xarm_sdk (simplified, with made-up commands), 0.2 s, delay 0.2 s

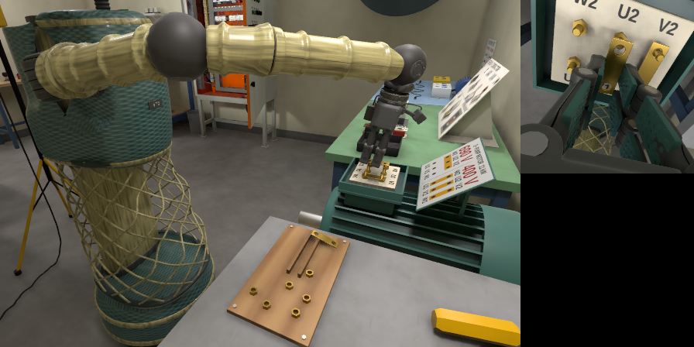R 909 31 105, -17 0 -99, -2 -100 0, 17. Base. Camera 978 -737 420, -42 79 -44, 89 45 -3
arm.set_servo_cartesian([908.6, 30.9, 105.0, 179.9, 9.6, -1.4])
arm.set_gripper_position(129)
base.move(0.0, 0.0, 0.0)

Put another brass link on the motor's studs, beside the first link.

arm.set_servo_cartesian([908.3, 29.9, 102.0, 179.9, 9.5, -1.4])
arm.set_gripper_position(57)
